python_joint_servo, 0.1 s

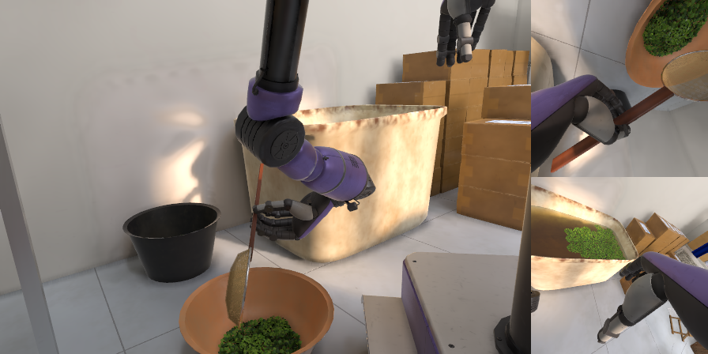R joints 99 18 -87 121 51 -100 98, 663 8 738, 0 0 -100, 100 0 0, 168, tips 26 -19 216, 37 182 218, 7 183 219, -22 184 213, -49 181 180. L joints 28 18 -45 66 -25 -109 -31, 526 590 278, -28 94 18, -26 -25 93, 34, tips 27 -51 218, 37 -112 219, 7 -111 219, -22 -109 213, -48 -110 191. Torso joints 216. Camera -485 336 683, 94 21 -25, 20 -98 -6
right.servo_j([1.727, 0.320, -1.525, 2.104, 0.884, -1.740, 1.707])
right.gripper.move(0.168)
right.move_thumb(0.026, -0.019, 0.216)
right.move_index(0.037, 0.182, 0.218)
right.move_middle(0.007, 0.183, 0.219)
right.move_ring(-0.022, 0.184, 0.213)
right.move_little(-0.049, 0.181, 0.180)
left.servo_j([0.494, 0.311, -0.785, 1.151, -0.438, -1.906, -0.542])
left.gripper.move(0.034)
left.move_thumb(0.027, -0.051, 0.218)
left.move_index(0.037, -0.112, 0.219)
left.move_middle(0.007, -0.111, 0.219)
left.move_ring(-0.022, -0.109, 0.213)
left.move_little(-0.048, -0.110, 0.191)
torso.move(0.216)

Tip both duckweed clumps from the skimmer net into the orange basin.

right.servo_j([1.727, 0.320, -1.526, 2.105, 0.882, -1.741, 1.709])
left.servo_j([0.502, 0.313, -0.786, 1.161, -0.446, -1.947, -0.557])
left.gripper.move(0.019)
left.move_thumb(0.024, -0.079, 0.210)
left.move_index(0.036, -0.096, 0.214)
left.move_middle(0.007, -0.102, 0.215)
left.move_ring(-0.021, -0.106, 0.212)
